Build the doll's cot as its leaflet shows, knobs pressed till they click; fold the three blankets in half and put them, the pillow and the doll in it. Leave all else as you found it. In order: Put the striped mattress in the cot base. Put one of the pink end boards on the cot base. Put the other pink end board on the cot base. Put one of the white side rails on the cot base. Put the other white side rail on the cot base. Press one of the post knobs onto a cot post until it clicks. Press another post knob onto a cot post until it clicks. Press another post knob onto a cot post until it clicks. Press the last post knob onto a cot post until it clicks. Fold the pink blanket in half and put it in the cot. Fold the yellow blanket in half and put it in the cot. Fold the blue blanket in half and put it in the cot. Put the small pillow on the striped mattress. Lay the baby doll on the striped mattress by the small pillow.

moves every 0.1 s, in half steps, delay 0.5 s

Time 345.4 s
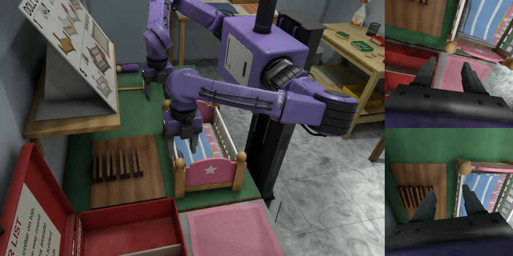C540 R475651470496600505590501544055e480585553 L501649393499600501596500528055e585598376

R460508610509474505500e508522596 L530496448
R456510607509474505500e511528593 L526496454
R451510601508474508503e514532590 L521496463
R445512595508472508500e515536583 L516498471
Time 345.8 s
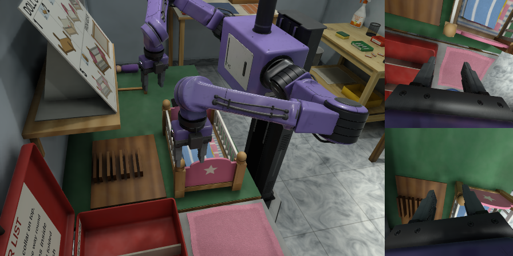C540 R469652489492599509582502557055e479586569 L507648384499600501596500528055e591603375

R440514588507472510503e518540577 L511498480
R436516584507474510500e519544570 L508500488
R431518579505474511500
R430518575505474511500
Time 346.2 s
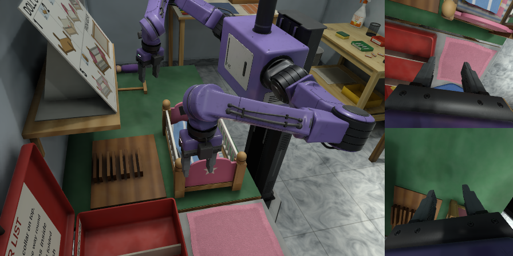C540 R463653507487599511572501569055e481591586 L512648375499600501596500528055e595607375

R429518573505474511504 L500498500
R429518573505474511500
R429518573503474512500
R429518573503474512500
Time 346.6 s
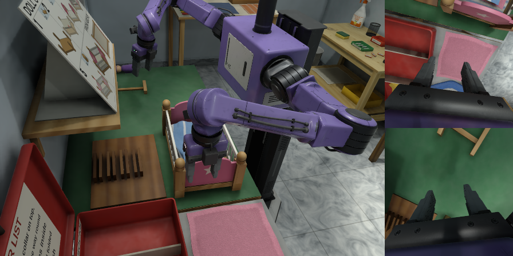C540 R453656522480597512560502580060e484598598 L513647372500600501596500528055e596608375

R429518573503472512505
R429518573505472511500
R429516573503474512500
R429516573503474512500
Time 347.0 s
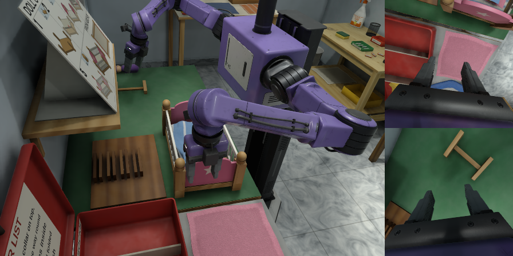C540 R441659534473596511547504588064e488605607 L514647371500600500596500528055e596608375

R429516573503474512504
R429518573503472512500
R431518573503472512500
R430518571504474514500
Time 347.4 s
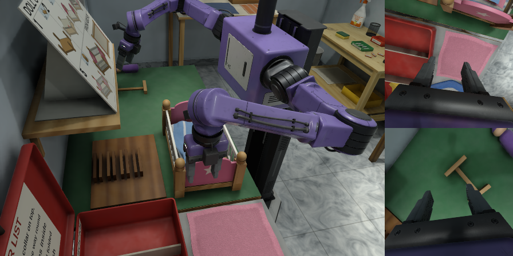C540 R429662547466594507532505595069e494610614 L513647372500600500596500528055e596608375

R430516571504474514505
R430518571505474511500
R430516571503472512500
R430516571503472512500
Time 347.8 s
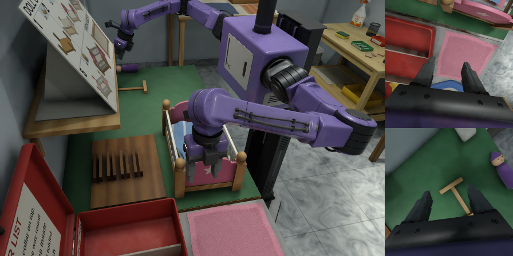C540 R417665559459591503517505598073e498614619 L514647372500600500596500528055e596608375

R430518571503474512503
R434520565502476510500e491512495
R440524554502480510500
R447530540501484508500
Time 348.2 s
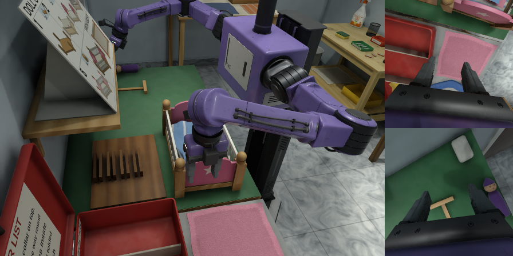C540 R406668571453588498501503600078e500615621 L514647372500600500596500528055e596608375

R454536526500488506500
R462542512
R468546502
R474544496
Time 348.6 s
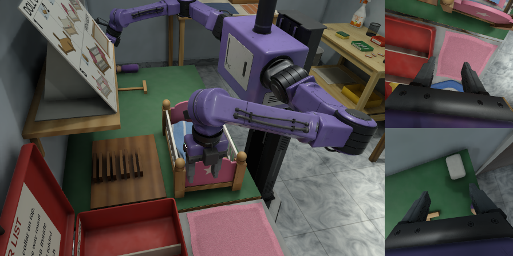C540 R395671583449586492486501599081e499617620 L514647372500600500596500528055e596608375

R481538495
R485530495
R490522496
R493514499
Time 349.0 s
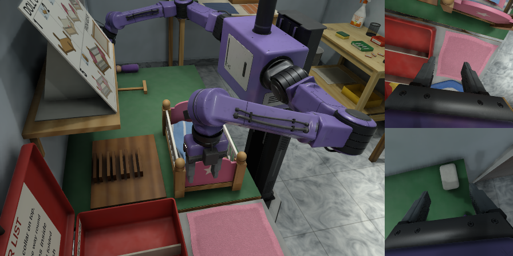C540 R386678587447584489480500598081e495618617 L513647372500600500596500528055e596608375

hold
hold
hold
R497504499
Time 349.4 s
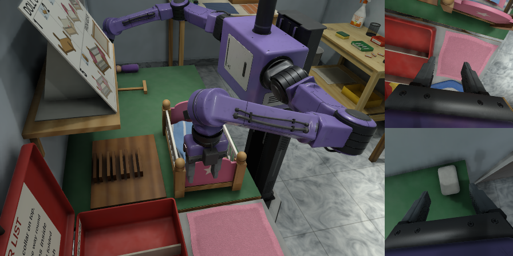C540 R384684586447584489480500598081e492619614 L513647372500600500596500528055e596608375

R493510499
R486520497
R483528496
R479532496
R478534494
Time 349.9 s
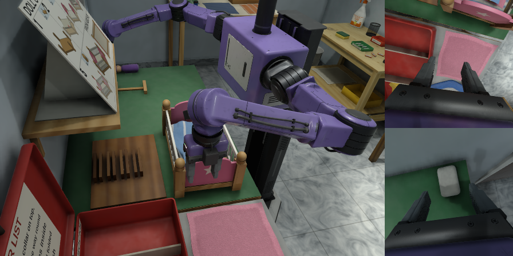C540 R383685586447584489480500598081e491620613 L513647372500600500596500528055e596608375

R478534494
R478534494
R479534496
R479534496e480524469
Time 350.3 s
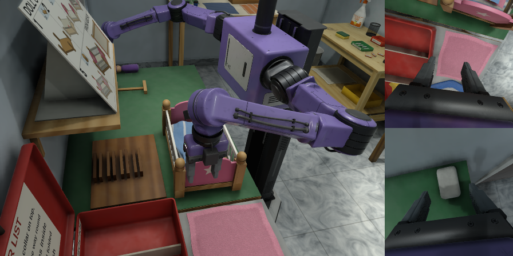C540 R381688586447584489480500598081e489621610 L513647372500600500596500528055e596608375

R481528497501500502500e483526475
R486524497
hold
hold
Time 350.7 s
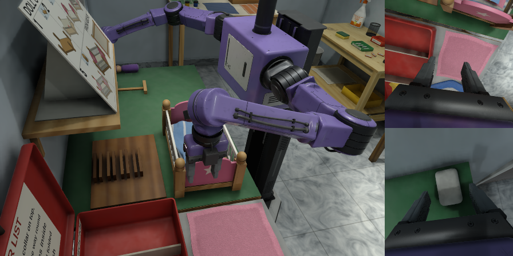C540 R377695585447584489480500598081e485623605 L513647372500600500596500528055e596608375

hold
hold
R500500500500500500497
hold
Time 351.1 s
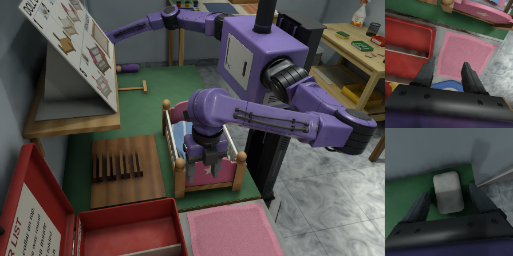C540 R374699584447584489480500598081e482627601 L513647372500600500596500528055e596608375

R500500500500500500497
R500500500500500500497
R500500500500500500497
R500500500500500500497
R500500500500500500497
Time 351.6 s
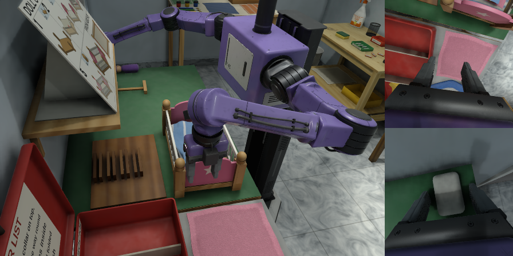C540 R374699584446584489480500598078e482627601 L513647372500600500596500528055e596608375

R500500500500500500497
R500500500500500500497
R502500499500500500497
R502500499500500500497
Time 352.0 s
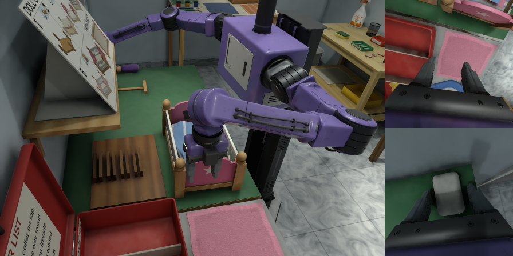C540 R374699584446584489480500598072e482627601 L513647372500600500596500528055e596608375

R500500500500500500497
R500498500500500500497
R500500500500500500497
R500500500500500500497
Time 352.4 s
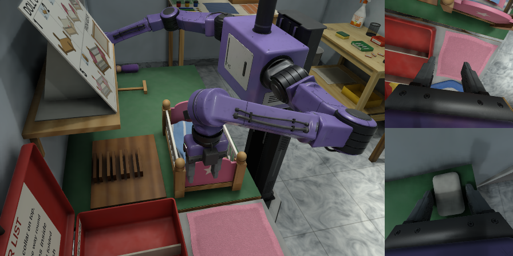C540 R374699584446584489480500598066e482627601 L513647372500600500596500528055e596608375

R501500502500500500497
R500500500500500500497
R500500500500500500497
R500500500500500500497
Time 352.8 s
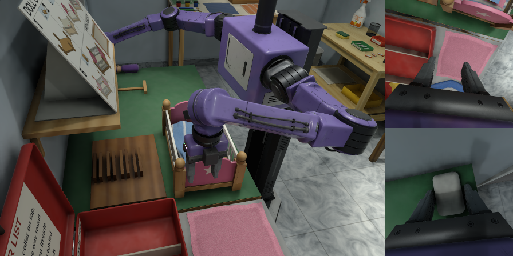C540 R374699584446584489480500598060e482627601 L513647372500600500596500528055e596608375

hold
R500500500500500500497
R500500500500500500497
R500500500500500500497
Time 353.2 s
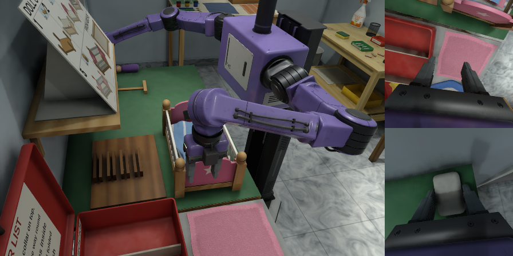C540 R374699584446584489480500598055e482627601 L513647372500600500596500528055e596608375

hold
R500500500500500500497
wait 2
R503494501
R507486501
R510476502
R513468501
R519460503
R522454501
R527450497
R532448489
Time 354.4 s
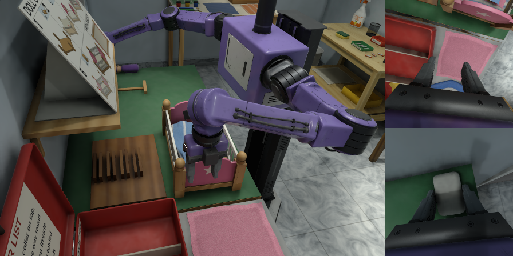C540 R375698584446584489480500598054e483626603 L513647372500600500596500528055e596608375

R539448475
R546450465
R551450452
R559452445
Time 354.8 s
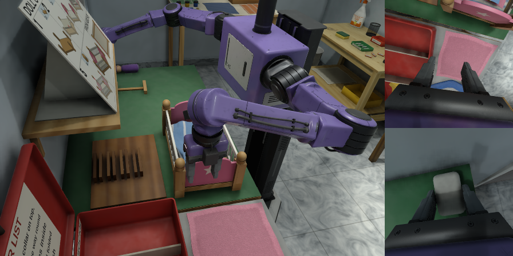C540 R378691585446584489480500598054e487622608 L513647372500600500596500528055e596608375

R562454437
R563454434
R564454431
R564456431
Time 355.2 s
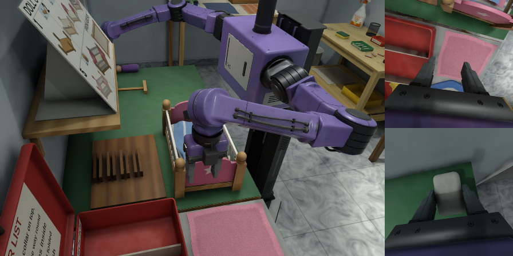C540 R384683581446584489480500598054e492618614 L513647372500600500596500528055e596608375

R567458428e514496512
R568462425e507498506
R571462422e503498503
R572466419
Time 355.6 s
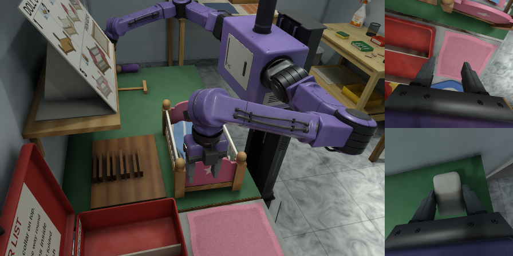C540 R395674569446584489480500598054e496616618 L513647372500600500596500528055e596608375

R574468419
R575468416
R575470416
R577470415
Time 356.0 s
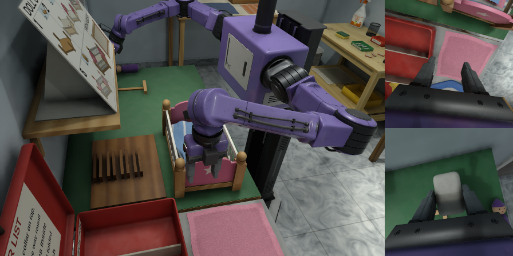C540 R405668558446584489480500598054e498615619 L513647372500600500596500528055e596608375

R577470415
R577470415
R575472416
R575472416e465474458
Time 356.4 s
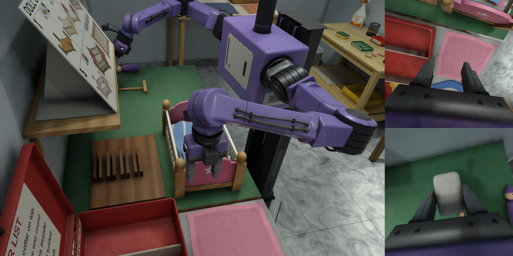C540 R417663544446584489480500598054e496613617 L513647372500600500596500528055e596608375

R576476418
R577478420
R578484423
R578488428
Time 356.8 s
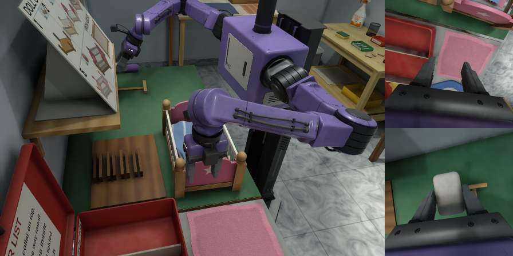C540 R432657528446584489480500598054e492609612 L513647372500600500596500528055e596608375

R580494432
R580498433e473464431
R581500435e475466426
R579500434
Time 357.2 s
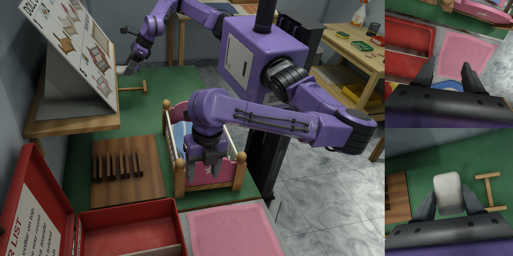C540 R443654516446584489480500598054e486603604 L513647372500600500596500528055e596608375

R579502434
R580502433
R581502435e493460405
R581500435e498464403
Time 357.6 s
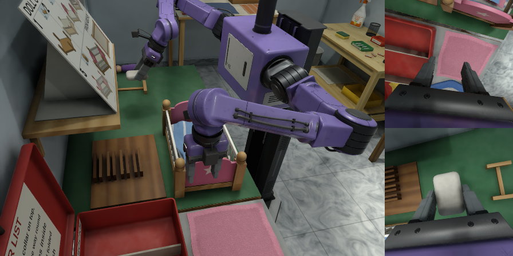C540 R456652504446584489480500598054e481597592 L513647371500600500596500528055e596608375

R579500436
R579502436
R579502436
R579502436e523472401
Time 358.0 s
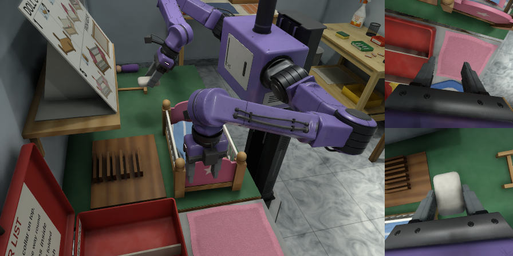C540 R471653492446584489480500598054e479590577 L513647371500600500596500528055e596608375

R576504439e525480405
R572508444e526486413
R564512451e527490421
R558518458e527494430
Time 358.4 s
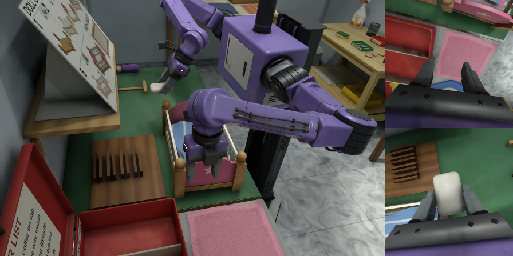C540 R482653482446584489480500598054e480583560 L513647371500600500596500528055e596608375

R553522467e524500438
R549528473
R540530477
R533534482
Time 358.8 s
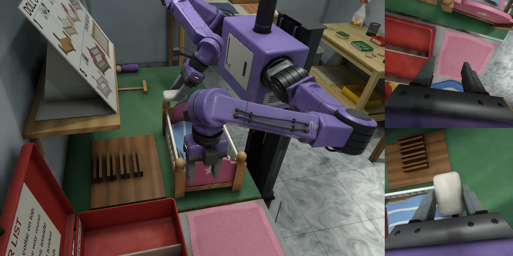C540 R496654471446584489480500598054e485580545 L513647371500600500596500528055e596608375

R524536485
R518538490
R511540495
R506542498e496524480
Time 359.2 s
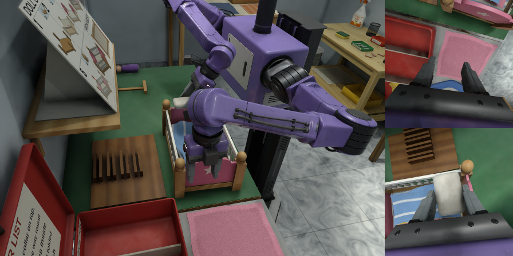C540 R504658466446584489480500598054e488580535 L514647371500600500596500528055e596608375

R502544499
R500542500
R500538500
R501534502
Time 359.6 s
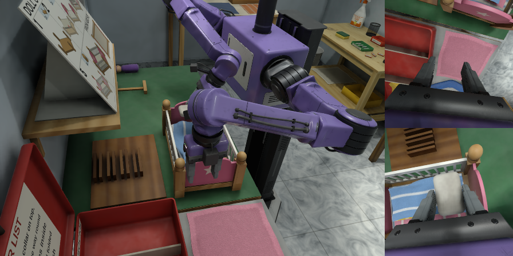C540 R508665464446584489480500598054e490582529 L514647371500600500596500528055e596608375

R501526502
R501520502
hold
hold
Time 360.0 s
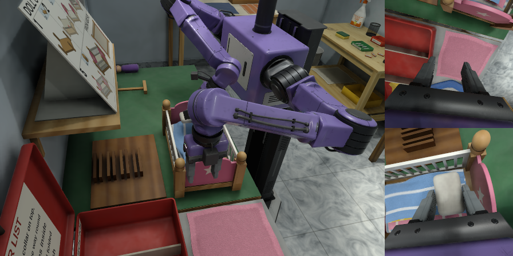C540 R508671463446584489480500598054e490586526 L513647371500600500596500528055e596608375

hold
hold
R500502500
R498504501
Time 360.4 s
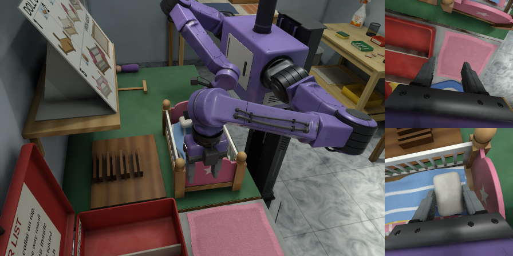C540 R508675464446584489480500598054e490587525 L513647371500600500596500528055e596608375

R498508501
R498510501
R500510500
R499510498
R499508498
R500508500
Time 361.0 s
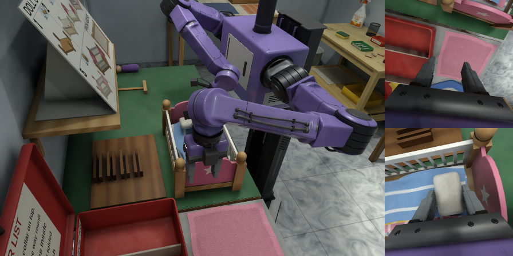C540 R508676464446584489480500598054e490588524 L514647371500600500596500528055e596608375

R500508500
R500510500500502500500e495512498
R500510500e495512498
R500510500e495510498
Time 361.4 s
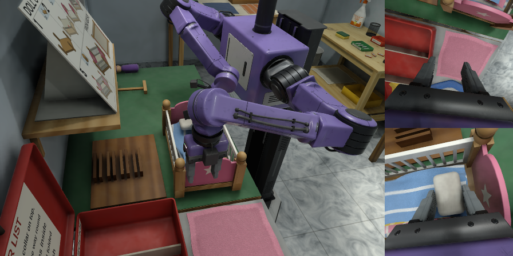C540 R508678463446584489480500598054e490589524 L514647371500600500596500528055e596608375

R500510500e496504500
R500510500
R498510501
R498510501
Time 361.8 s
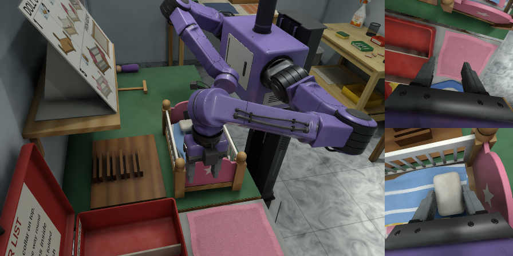C540 R508679463446584489480500598054e489590523 L514647371500600500596500528055e596608375

R500508500501500497500
R500506500
hold
hold
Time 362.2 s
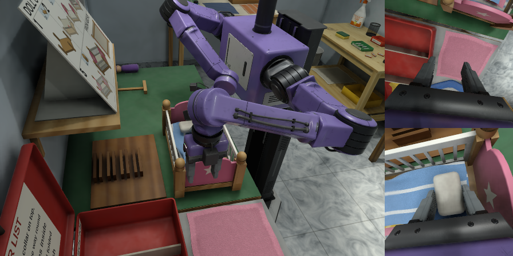C540 R507681463446584489481500598054e489591522 L514647371500600500596500528055e596608375

hold
R500500500500500500513
hold
hold
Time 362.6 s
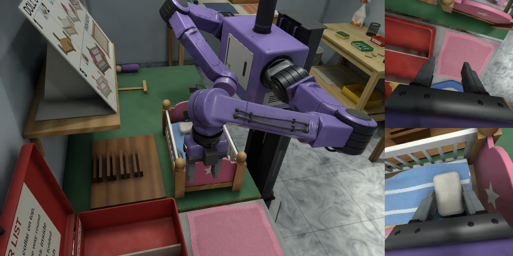C540 R507682463447584490481500598054e489592522 L513647371500600500596500528055e596608375

hold
hold
hold
hold
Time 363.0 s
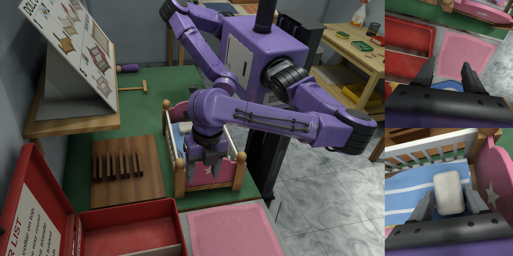C540 R507682463447584490481500598067e489592522 L514647371500600500596500528055e596608375

hold
R501494502
R501488502
R500478500
R500472500
R500468500
R500466500
R500460500
R497454499e500480520
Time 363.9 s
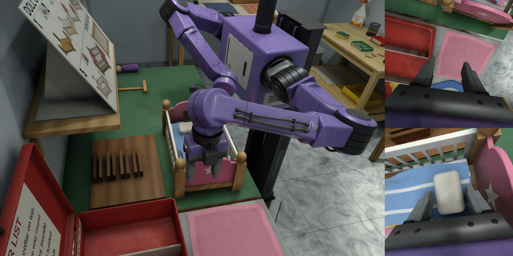C540 R507681463447584490481500598067e489591523 L514647371500600500596500528055e596608375

R497444499e498476525
R496436502e500474526
R496430502e502468530
R494432502e504470529
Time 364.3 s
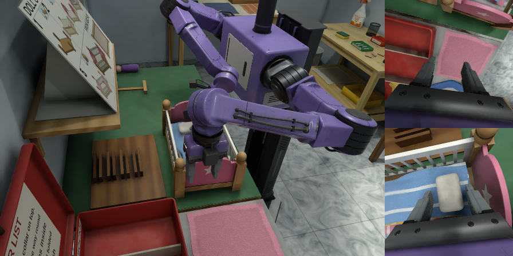C540 R507676463447584490480500598067e489587525 L514647371500600500596500528055e596608375

R496440500e504474524
R496454500
R497472499
hold
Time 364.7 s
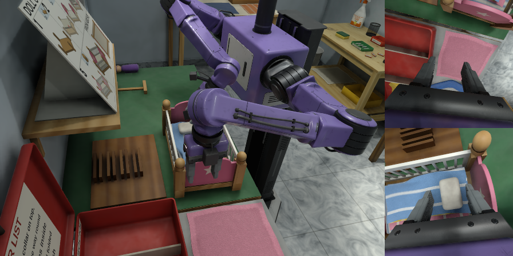C540 R507666463447584490481500598067e489583529 L513647371500600500596500528055e596608375

R500496500
hold
hold
R493498509
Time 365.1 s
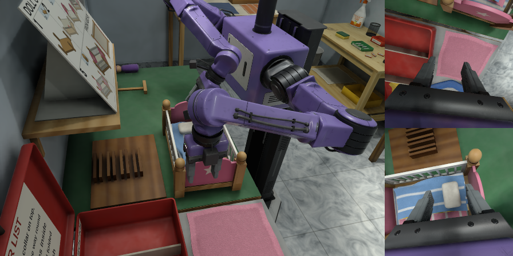C540 R506657463447584490480500598067e490579533 L514647371500600500596500528055e596608375

R486496519499500498500
R475494534500498496500
R465490545501498491500
R456488560502496488500e457516588
R447486570503496488500e455522604
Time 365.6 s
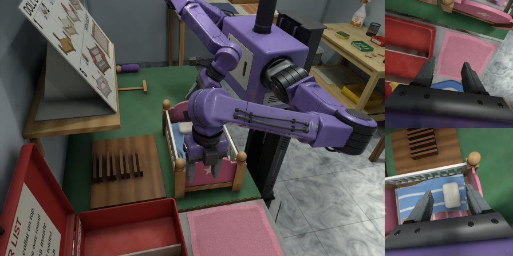C540 R506656463447584490481500598067e490579533 L514647371500600500596500528055e596608375

R442488579503496488500e458530616
R439490582505498485500e467532622
R438494585505498485500e475538626
R437496587505498485500e484542626
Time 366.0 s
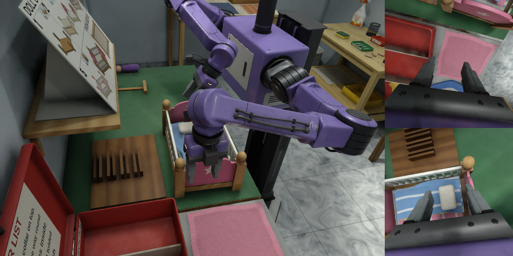C540 R501654470451586489479500598067e485580543 L514647371500600500596500528055e596608375

R436500590505500485500e493548627
R434504591504500483500
R435508593506500482500
R433510593506500482500
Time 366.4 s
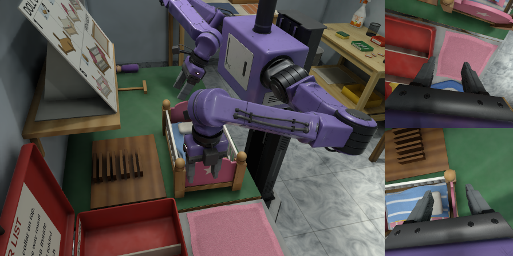C540 R491653483458590490477500597067e479585563 L513647371500600500596500528055e596608375

R436512595506500482500
R434512595506500484500e534552596
R436512595505500485500
R436514595505502485500
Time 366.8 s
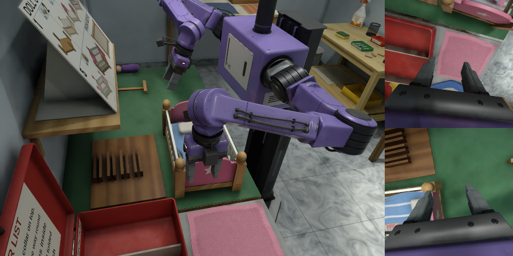C540 R480653499467594491477501597067e479594585 L513647372500600500596500528055e596608375

R437516596505502487500
R441518597503500488500
R442522598504500490500
R444524600502500490500
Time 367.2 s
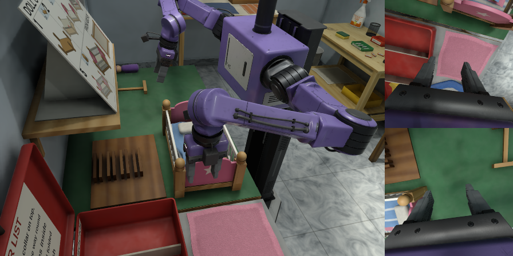C540 R471655512476597493476501597067e485602602 L514647371500600500596500528055e596608375

R444526600503500492500
R447528601503500492503
R447528601
R447528601502500495500
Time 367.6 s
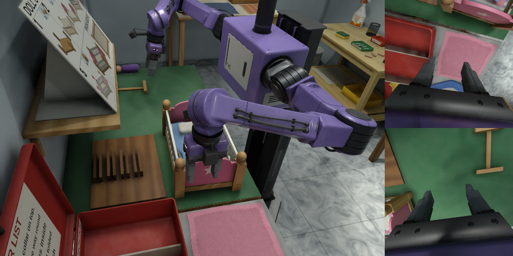C540 R461657528483598495477501597067e493608613 L513647371500600500596500528055e596608375

R446528599502500495500
R446528599503502492500
R446528599503500492500
R447528601503500492500
